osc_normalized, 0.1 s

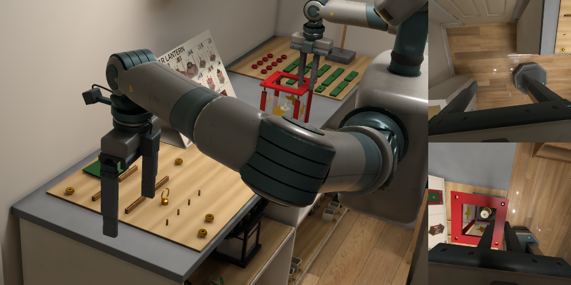R 399 -702 208, -1 1 -100, -100 9 1, 27. L 426 476 392, 0 0 -100, 0 -100 0, 128. Base. Camera -43 1377 1068, 30 -83 -47, -92 -38 8

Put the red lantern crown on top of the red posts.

[0.000, 0.000, -0.019, 0.000, 0.000, 0.000, 0.68, 0.000, 0.000, 0.000, 0.000, 0.000, 0.000, -1.00, 0.000, 0.000, 0.000]
